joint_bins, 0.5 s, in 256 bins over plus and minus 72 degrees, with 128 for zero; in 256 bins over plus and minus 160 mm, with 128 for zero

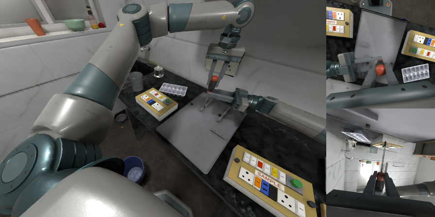R joints 82 26 -97 77 5 49 -106, 653 93 1036, -17 98 0, -98 -17 0, 27. L joints 112 22 -98 83 -70 93 70, 653 97 1093, 0 0 -100, -17 98 0, 29. Torso joints 660. Base. Camera 125 44 1387, 59 39 -71, 55 -84 0

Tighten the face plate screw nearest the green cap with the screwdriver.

128 129 128 128 128 129 128 92 128 128 128 128 128 128 128 39 128 128 128 128
